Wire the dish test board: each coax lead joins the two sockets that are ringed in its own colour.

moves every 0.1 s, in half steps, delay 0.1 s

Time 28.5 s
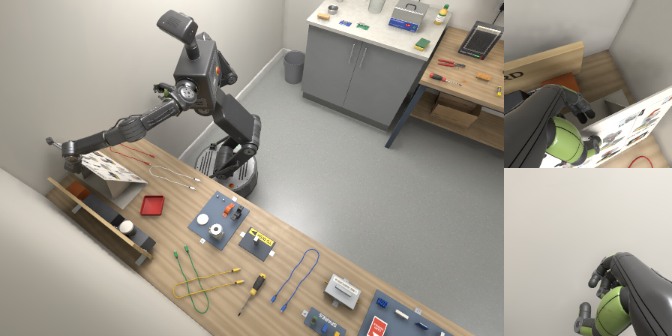C559 R328824599420555475444446563013t517527606i518567607m506543574r490540566l479539560e450815627 L272782445486571569559450564031t515475624i523429626m506429625r490460566l479461559e368721439

Lt506455477i498523491m499523490r500500497
Lt499508502i501500501m500501502r500501501l500500501
Lt497517505i501489504m501496506r500502502l500500502
Lt498504502i500496502m501494504r500501501l500500501
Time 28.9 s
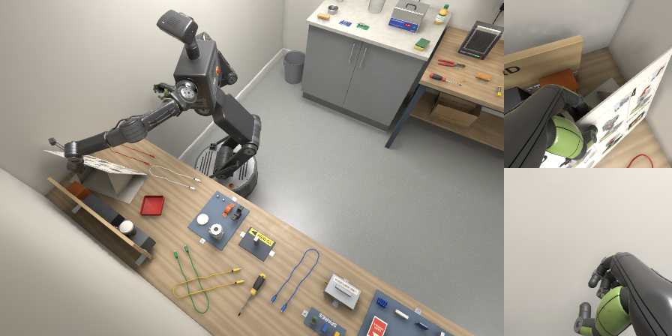C559 R328824599420555475444446563013t517527606i518567607m506543574r490540566l479539560e450815627 L272782445486571569559450563000t518457620i523441622m505445620r490459564l479461558e368721438

Lt503470487i498514496m499512494r500500498l500500498
Lt508449469i497527489m498523486r500500497l501500497
Lt508456467i497525488m499523487r500500497
Lt506458467i494524488r500500497l501499497
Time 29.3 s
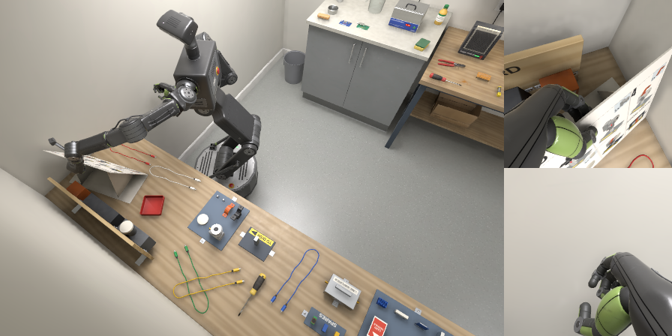C559 R328824599420555475444446563013t517527606i518567607m506543574r490540566l479539560e450815627 L272783445486571569559450564000t518457620i525442623m506446621r490459564l479461558e368721438

Lt504457466i491524488m499519490
Lm499519489r500500497l500500498
Lr500500497l500500498
Lt504456465l500500498
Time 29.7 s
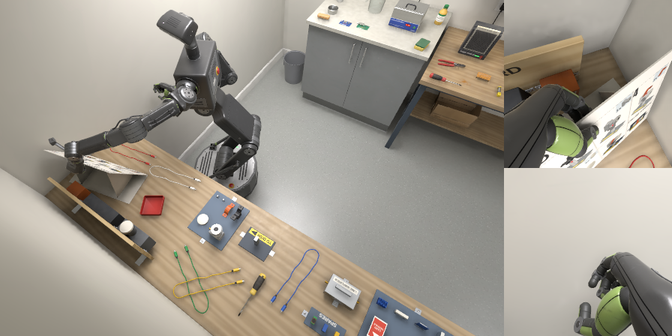C559 R328824599420555475444446563013t517527606i518567607m506543574r490540566l479539560e450815627 L272782445486571569559450564000t520457621i524444623m506447621r490459561l479460555e369721438

R502494502500500502500 L501492504
R502468502502500516500 L503470504500506500500r500499497l500499498
R502434500504498531500 L506442503500514500500
R502402498513498544500e492500513 L512418502500520498500
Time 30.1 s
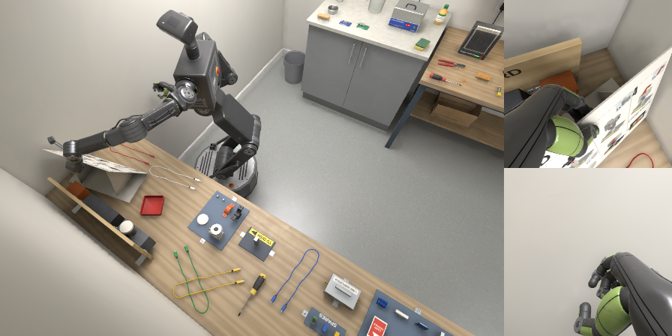C559 R328819599416548476448441562013t517527606i518567607m506543574r490540566l479539560e451815626 L272779445488571569561450562000t520456621i524443624m506447622r490457559l478459552e369720438

R502388498518500551500 L520404503500520498500r500499498l500499499
R502400498521502543500 L526388503500514500500
R500422498518502531500 L534380502500508500500
R502454500512502518500 L554388501500502498500
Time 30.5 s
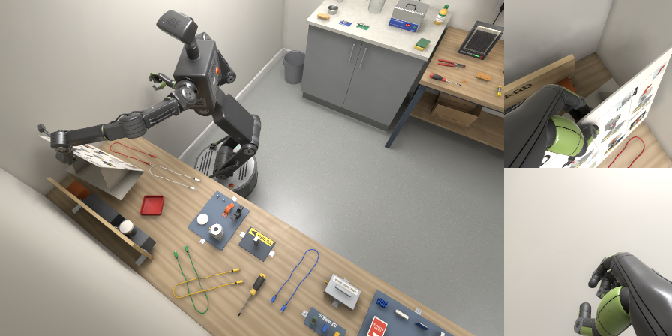C559 R327798598405524481470420552013t517527606i518567607m506543574r490540566l479539560e448815630 L277758445496572569568451555000t520456621i524443624m506447622r490456557l478458551e371715439

L574406501502494498500
L598440502502486498500e595534449
R502498500 L612466504502478500500e599596434
L601482501502478502500e573616447
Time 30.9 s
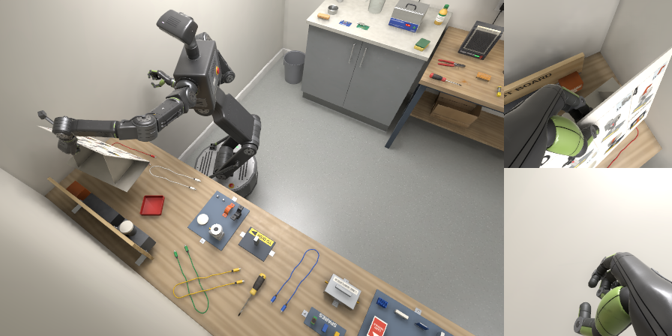C559 R327794598404520482474417549013t517527606i518567607m506543574r490540566l479539560e446815632 L294741445492572569563450559000t520456621i524443624m506447622r490456557l478458551e385713434

L575488495502484502500t502457465r500501499e538600471
L540494499500492498500
L514498504
L501498504500500498500
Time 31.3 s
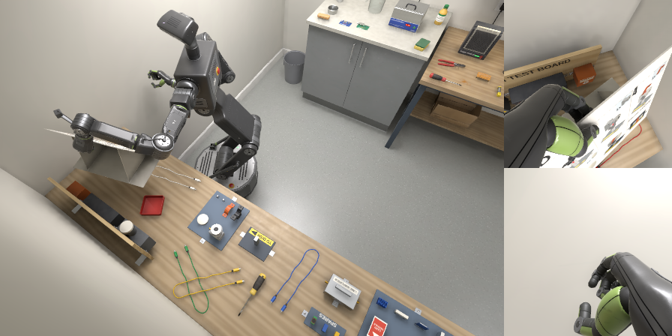C559 R327794598404520482474417549013t517527606i518567607m506543574r490540566l479539560e446815632 L308740443484571568557451565000t520457621i524443624m506447622r490456557l478458551e396733426

hold
hold
B497501502
B492504505
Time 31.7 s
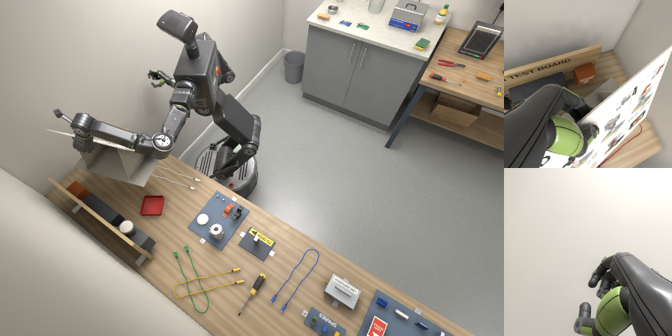C559 R327794598404520482474417549013t517527606i518567607m506543574r490540566l479539560e446815632 L308740443484571568557450565000t520457621i524443624m506447622r490456557l478458551e395734426

L504496502 B485508508
B479512512
Lt501457465 B472516516
B466519520
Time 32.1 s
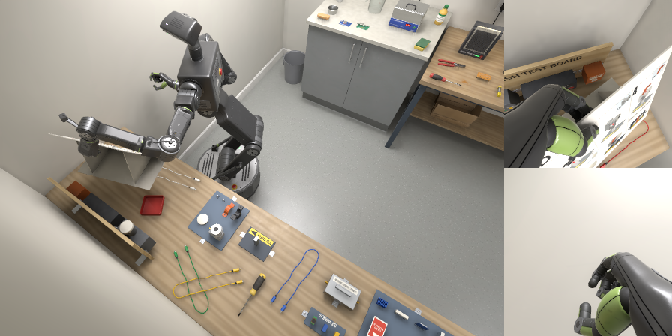C559 R332794591404520479472417549013t517527606i518567607m506543574r490540566l479539560e449815629 L317740436482571568555450567000t520457621i524443624m506447622r490456557l478458551e404734422

B460521523
B455523526
B451526529
B447528531
